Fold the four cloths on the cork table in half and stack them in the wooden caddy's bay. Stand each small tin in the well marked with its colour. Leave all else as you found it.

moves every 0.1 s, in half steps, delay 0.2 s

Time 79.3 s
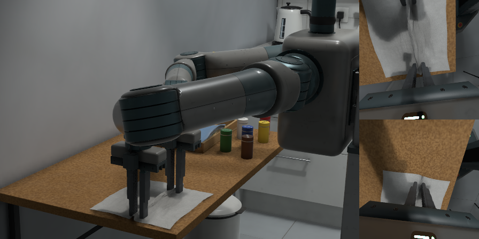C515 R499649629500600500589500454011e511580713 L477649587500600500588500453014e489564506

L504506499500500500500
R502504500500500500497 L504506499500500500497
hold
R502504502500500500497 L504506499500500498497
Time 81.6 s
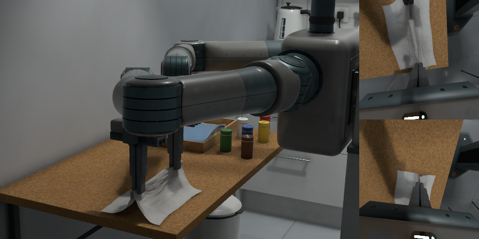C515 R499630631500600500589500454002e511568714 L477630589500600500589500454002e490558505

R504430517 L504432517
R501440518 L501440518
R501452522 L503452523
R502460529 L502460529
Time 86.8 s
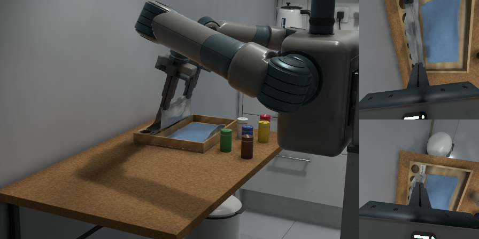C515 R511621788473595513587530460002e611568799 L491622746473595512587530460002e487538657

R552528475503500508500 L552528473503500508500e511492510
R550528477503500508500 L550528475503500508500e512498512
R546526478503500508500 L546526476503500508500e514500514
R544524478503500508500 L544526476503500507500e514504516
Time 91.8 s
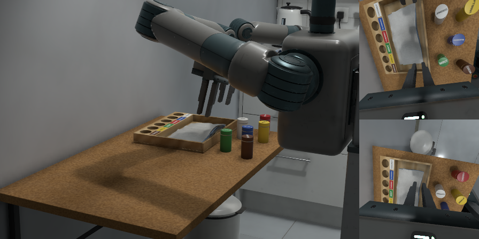C515 R542621774481598508589521460018e633567798 L522621731481598509589521459018e486537657

R529490468495500489500 L564490449495500491500e501490496
R538490461496500487500 L580490437494500487500e501490496
R540492457496500487500 L587490432494500487500
R543494456494500485500 L589494430494500485500
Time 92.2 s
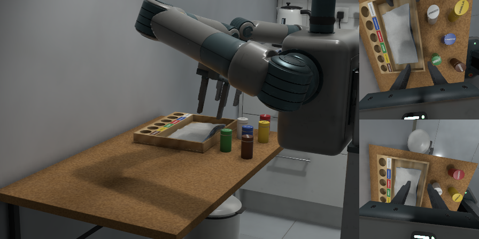C515 R545620771484599507590517459058e633567798 L528621726484598507589517459058e486536656

R540498457494500485500 L587498430494500485500
R540504457494500485500 L587504432494500485500
R538512459494500487500 L582514433494500487500
R538520461494500487500 L580520435494500487500
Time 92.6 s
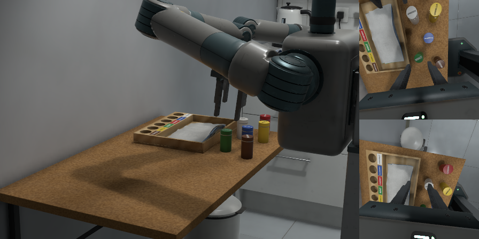C515 R552620764493600503591508459058e631566798 L543620714493600504591508458058e486536656

R533526466495500489500e498504500 L568526445493500489500
R524530473495500491500e498500500 L553528457495500491500
R515534482e500504498 L532534472
R507538491 L516538484
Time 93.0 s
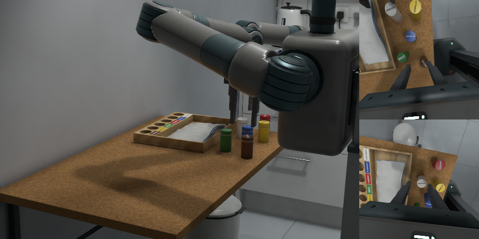C515 R557624758499600501591501458058e631567798 L554624705498600501591502458058e487539658

R505544495 L507544493498500498500
R503548496 L503548496
R502550498 L502550498
R500550498 L501550496e501528508
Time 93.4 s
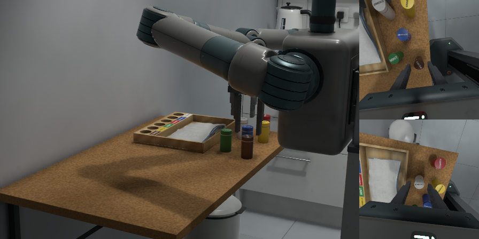C515 R558631757500600500591500459058e632569798 L556631703500600500591500458058e487543659

R502544498 L500544498
R500536498 L501538496
R500522498 L502524498
hold
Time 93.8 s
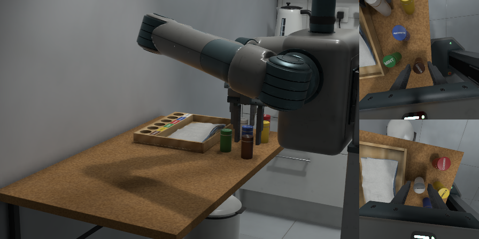C515 R558638757500600499591500459058e632571798 L556638703500600500591500458058e487547660

hold
hold
hold
R501498496502500500494 L500498498500500500494
hold
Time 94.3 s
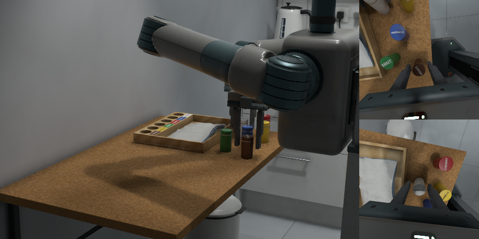C515 R558640757500600500591500459058e632572798 L556640703500600500591500458058e487548661

hold
R502498498500500500494 L501498496500500500494
hold
R502498498500500500494 L500498498502500500494
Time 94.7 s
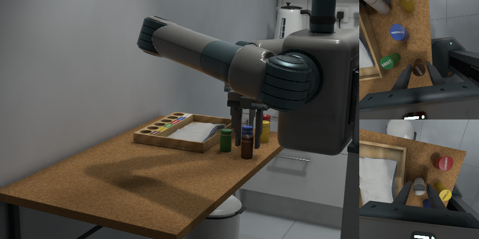C515 R558640757500600500591500459046e632572798 L556640703500600500591500458046e487548661

R500498498
R500498498500500500494 L500500498500500500494
L500500498500500500500
R500498498500500500494 L500500498500500500494
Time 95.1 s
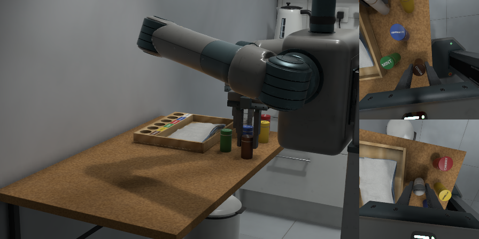C515 R558640757500600500591500459037e632572798 L556640703500600500591500458037e487548661

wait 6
R500482498 L500484498
R500464498 L500466498
R500444498 L500446498
R500432498 L501434496
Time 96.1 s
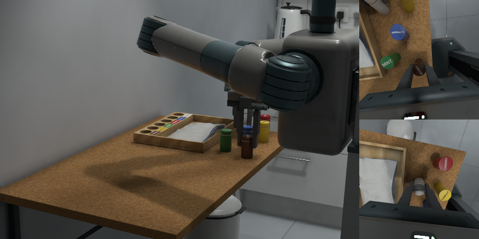C515 R558638758500600500591500459037e632571798 L556638704500600500591500458037e487547660

R498426498 L500428498
R498426500 L498428498
R498434500 L496434499
R498442502 L496442501
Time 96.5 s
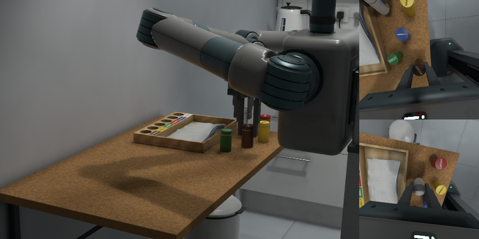C515 R558628758500600500591500458037e631568798 L556628703500600500591500458037e487541658

R491454505 L485454506
R482464512 L472464512
R466472525 L448472523
R450476539e467492503 L427476532e484504482
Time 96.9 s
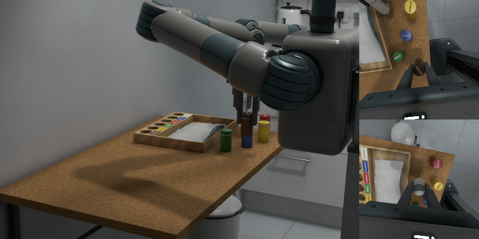C515 R556620759500600500591500459037e630566798 L554620705500600500591500458037e486537656

R434478551 L405478543e472502468
R424480562 L388480549e471506465
R418480567 L375482555e470510467
R413484570 L370486558e475516474
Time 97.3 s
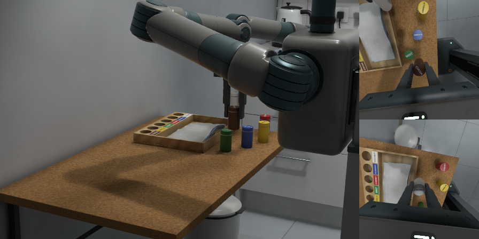C515 R547617766500600499591499459037e623565799 L541617711501600499591499458037e482537651

R413488570 L372490559e480516481
R415492569 L375494555
R418494567 L377496553
R418498565 L379498553
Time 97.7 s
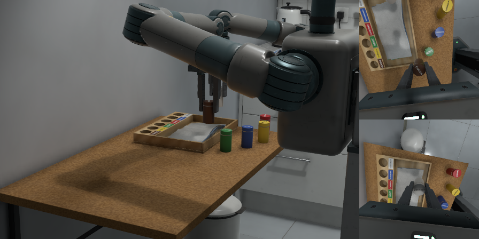C515 R534615778501600499591499459037e614565799 L521615721501600499591499458037e478540647

R415500569 L375502555
R413504570 L370504558e507528519
R411506572 L368508560e516528531
R413510570 L370510558e523528538
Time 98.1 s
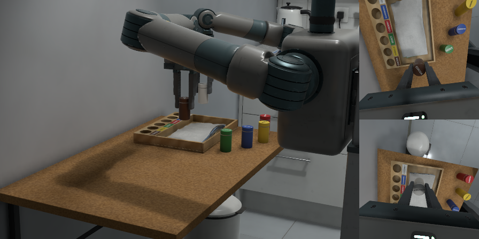C515 R521615789501600499591499459037e603566798 L501615730501600499591499458037e477544648

R418510565 L381512554
R427512558 L395514546
R443514544 L416514536
R459516533 L440516526
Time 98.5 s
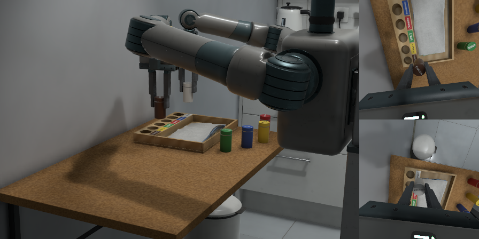C515 R509617799501600499591499459037e593566797 L484617738502600499591498458037e480547652

R477522519e475506492 L464522515
R487528508e482506495 L483528508
R495536503 L494536501
R498542500 L498542500
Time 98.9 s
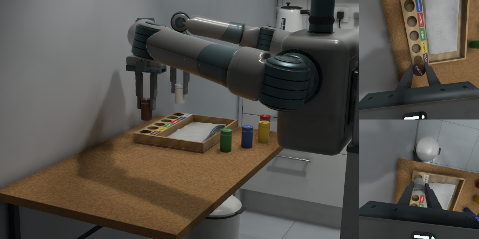C515 R502621804500600500591500459037e586567795 L474621743501600500591499458037e484552658

R500542498 L500542498
R500538498 L500536498
R500524498 L503524496e505512509
L503512496e505506507
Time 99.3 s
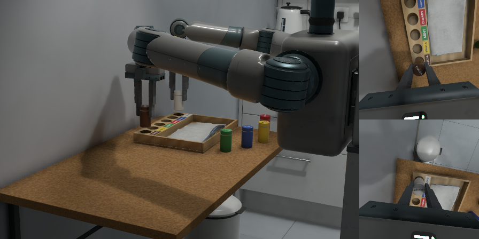C515 R502628805500600500591500459037e586569795 L473628743501600500591499458037e484557658

hold
hold
R503498496
hold
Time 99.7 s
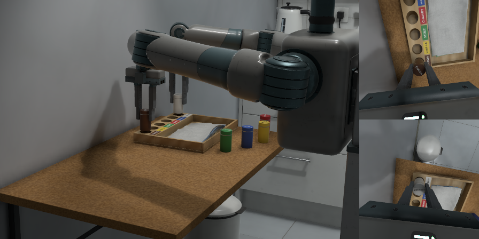C515 R502629805500600500591500459037e586570795 L474629743500600500591500458037e484557658

L501498496
R502500498 L501502496
R500506498 L500506498
R500512498 L500512498
R500518498 L502518498
R502522498 L503524496
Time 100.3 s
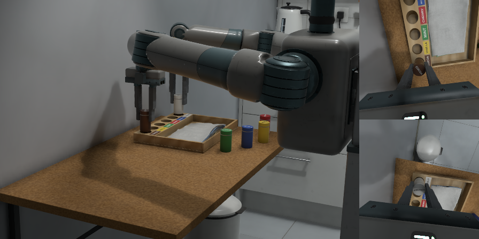C515 R502630805500600500591500458037e586570795 L473630743501600500591499458037e484558659

R503526496 L503526496
R503526496 L503526496
R501524496 L503524496
R500520498 L502520498
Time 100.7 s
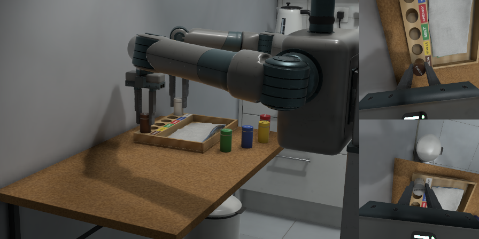C515 R502634805500600500591500459037e587572795 L473634743500600500591499458037e483560659

R500514498 L502516498
R500508498
hold
hold
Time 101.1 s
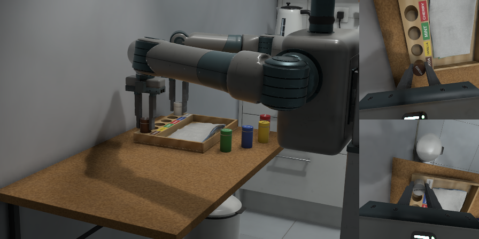C515 R502638805500600500591500459037e587574795 L474638744501600500591499458037e484562659

R502500498500500500521 L501502496500500500521
hold
hold
hold
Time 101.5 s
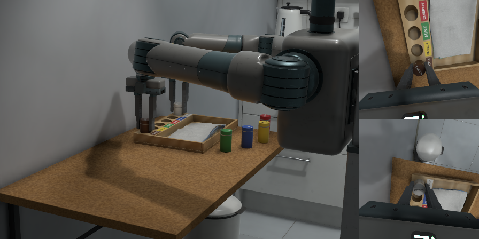C515 R502638805500600500591500459038e586574795 L474638744500600500591500458037e484562659

hold
hold
R500494498 L503494496
R500480498 L503482496
R501462496 L503466496
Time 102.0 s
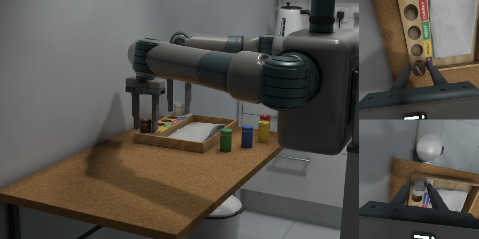C515 R502638805500600500591500458058e587574795 L474638744500600500591500458058e484562659

R501444496 L501448496
R503434496 L501438496
R505434497 L501436496e508464503
R505442495 L501440492
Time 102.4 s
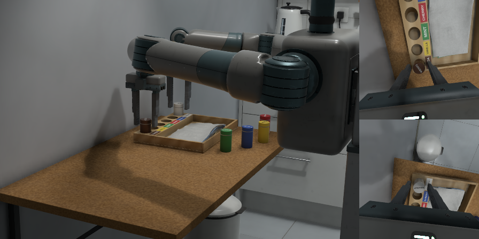C515 R502633805500600500591500459058e587572795 L474633743500600500591500458058e483560658

R513456492 L500450484
R526468486 L498460473
R550476477 L495468453
R569480467 L493472434
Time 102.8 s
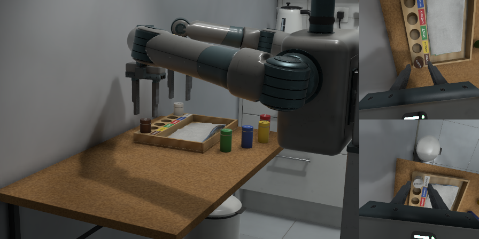C515 R503625804500600500591500458058e587569795 L474625742500600500591500458058e483554658

R593484459e584494518 L490476414
R608486451 L490476398
R619488446 L488478385e438476394
R625490443 L487480379e443476391
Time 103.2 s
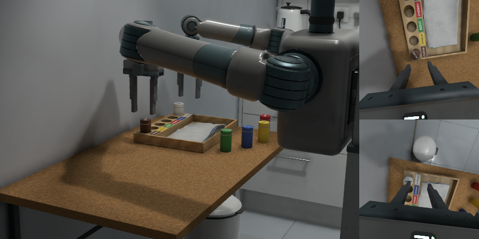C515 R516622799500600501591501458058e600568798 L472620731500600500591500458058e474550645

R625492443 L488484375
R621494445 L488486375
R619498446 L487488381
R617500446 L488490389
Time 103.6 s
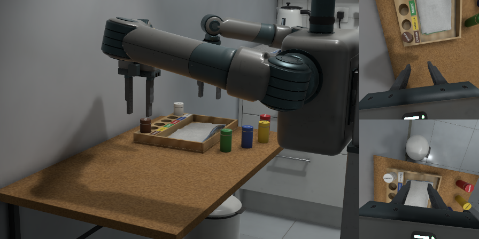C515 R535621790499600501591501459058e619567799 L469618712500600501591501458058e464546626

R621504445 L488492397e475494409
R625506443 L492494404e480492414
R629510444 L491494408
R627512443 L491494408
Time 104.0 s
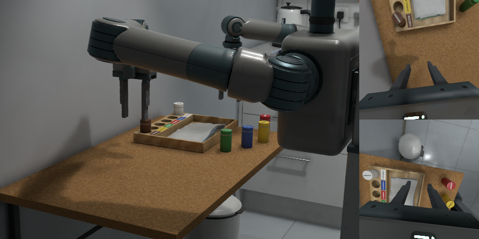C515 R551621783499600501591501459058e632567798 L467617697500600501591500458058e460545614

R617514446 L489496408
R602514452 L489496406
R580516463 L489496408
R559518472 L491496410e496498415
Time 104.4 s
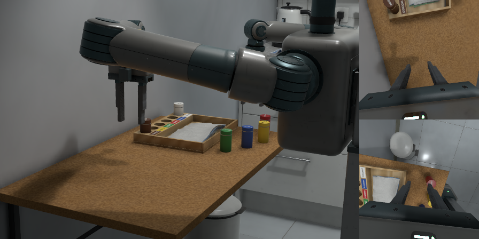C515 R572623774499600501591501458058e655565792 L465616681500600500591500458058e457544596

R535524483 L490496414
R518528490 L492498416
R507538495 L491498422
R503544496 L492498426
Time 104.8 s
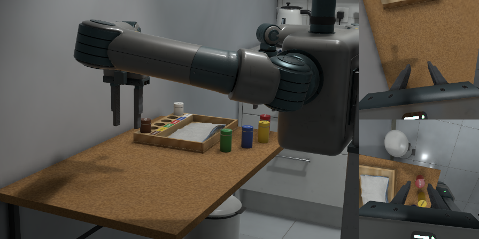C515 R579627770500600500591500458058e662563789 L463615668500600500591500458058e456544583

R500548498 L493496434
R502550498 L494496443
R502544498 L497498451
R502538498 L497498461
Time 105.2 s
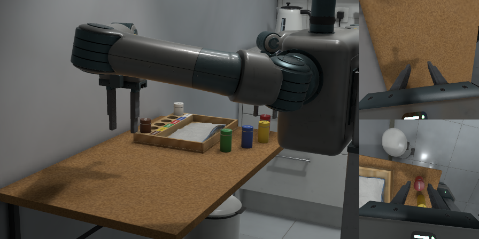C515 R579634770500600500591500458058e662564789 L462615658500600500591500458058e457545574

R500524498 L498498473
R500512498
hold
hold
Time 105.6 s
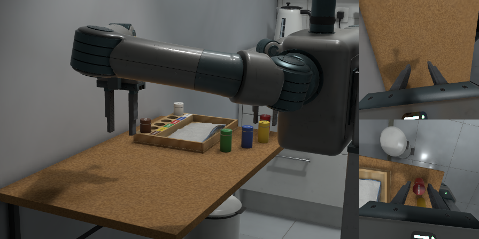C515 R580640770500600500591500459058e662564789 L461615653500600500591500458058e457545567

hold
R500498498500500500494
hold
R500498498500500500494
hold
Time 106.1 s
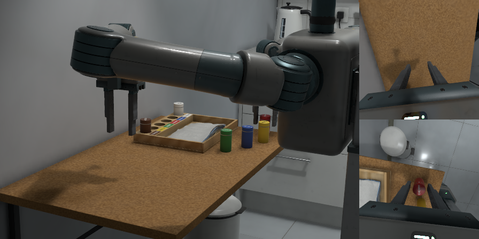C515 R579640770500600500591500458052e662564789 L461615652500600500591500458058e458545567

R500498498500500500494
hold
R500496498500500500494
hold
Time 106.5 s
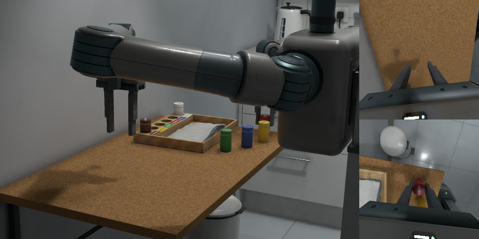C515 R579640770500600500591500459040e662564789 L461615652500600500591500458058e458545567

R502498498500500500494
hold
hold
hold
hold
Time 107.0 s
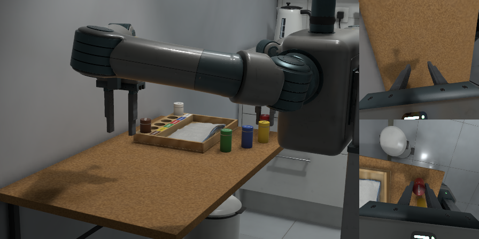C515 R580640770500600499591500459037e662564789 L461615652500600500591500458058e458545567

hold
R500482498
R500464498
R498444498
R498432498
R499426496
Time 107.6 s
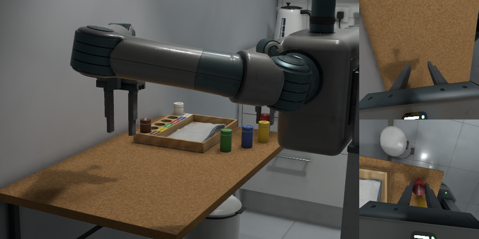C515 R580638770500600499591500458037e662564789 L461615652500600500591500458058e458545567

R498426498
R496432497
R494442499
R484454500
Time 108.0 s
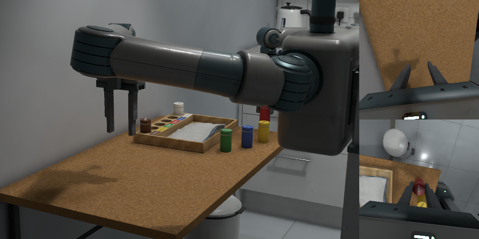C515 R579626770500600500591500459037e662563789 L461615652500600500591500458058e458545567

R469464502
R445472502
R423476505
R398478508e381508538 Le500500502
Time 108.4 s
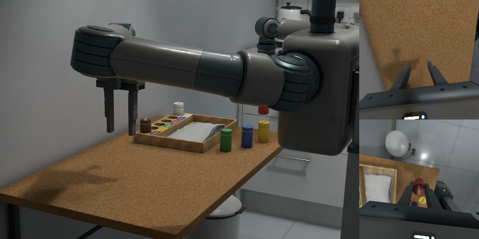C515 R576619771500600499591500459037e656564791 L461615652500600500591500458058e458545567

R381480509e366506535
R367482511e356504532
R363484511e353502525
R363488511
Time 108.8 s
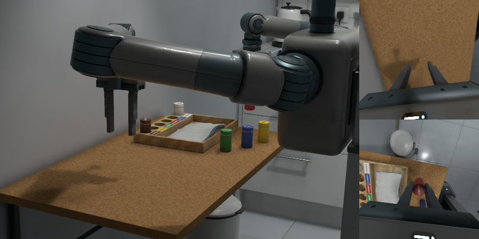C515 R563617772501600499591499459037e643565796 L461615652500600500591500458058e458545567

R367490511
R369494510
R371498510
R367502511
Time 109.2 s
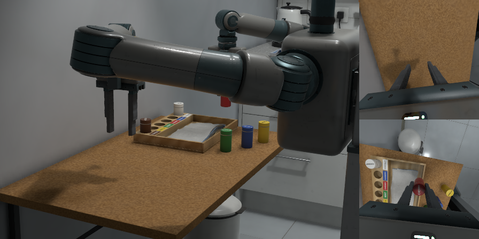C515 R539615775501600499591499459037e615566799 L461615652500600500591500458058e458545567

R361504512
R359508512e368502475
R363510511e371500469
R373512510e385500467
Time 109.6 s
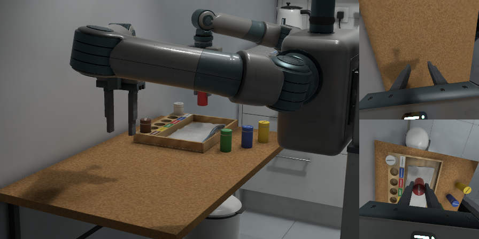C515 R517615777501600499591499459037e595567797 L461615652500600500591500458058e458545567

R387514510e400500467
R410514507e419504470 Le500500500
R434516507 L502498498
R461520505
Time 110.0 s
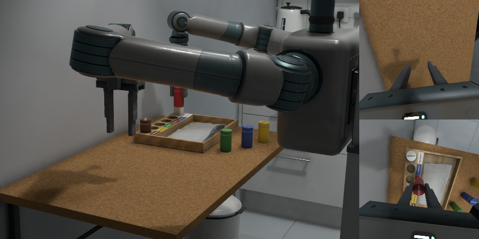C515 R498618779501600499591498458037e578566792 L461615652500600500591500458058e458545567

R482530501
R492538501502500502500
R498544500
R500544500
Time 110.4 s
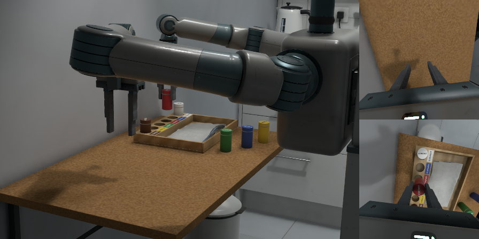C515 R491621780501600499591499458037e574567791 L461615652500600500591500458058e458545567

R500538498
R500526498
R502514498
hold
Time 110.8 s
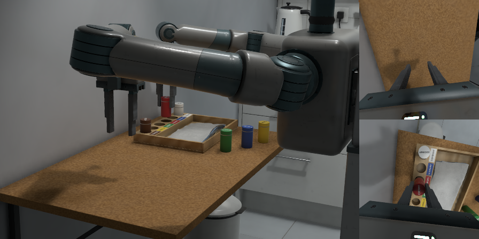C515 R490628780500600500591500458037e574572791 L461615652500600500591500458058e458545567

hold
hold
R502502498
R502506498
R502512500
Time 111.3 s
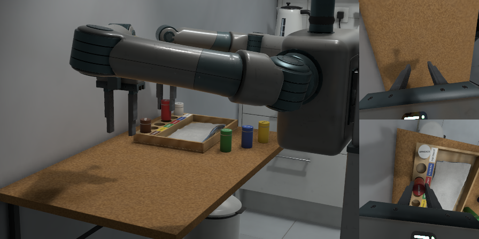C515 R490630780500600500591500458037e575572791 L461615652500600500591500458058e458545567

R502518500
R502524500
R502528498
R502528498
